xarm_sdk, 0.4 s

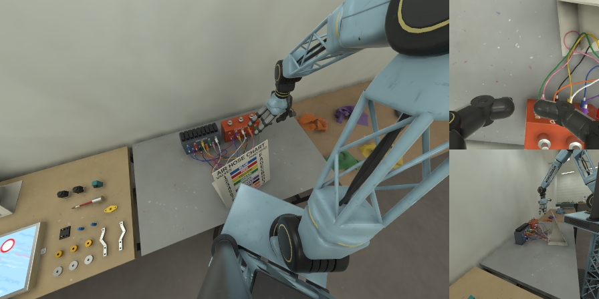R 550 188 236, -4 -11 -99, -70 71 -5, 23, tips 0 -24 158, 30 121 160, 0 22 160, -30 124 157. Camera -1 229 867, 42 19 -89, 40 -92 0
arm.set_servo_cartesian([550.0, 187.6, 235.8, -177.1, -6.0, -136.0])
arm.set_gripper_position(128)
arm.move_thumb(0.0, -24.2, 157.6)
arm.move_index(30.3, 121.4, 160.0)
arm.move_middle(0.0, 22.0, 160.0)
arm.move_ring(-30.3, 124.5, 156.8)

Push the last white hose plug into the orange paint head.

arm.set_servo_cartesian([604.1, 80.9, 229.9, -178.9, -2.2, -136.2])
arm.set_gripper_position(129)
arm.move_thumb(0.0, -25.0, 157.4)
arm.move_index(30.3, 124.4, 157.0)
arm.move_middle(0.0, 22.2, 160.1)
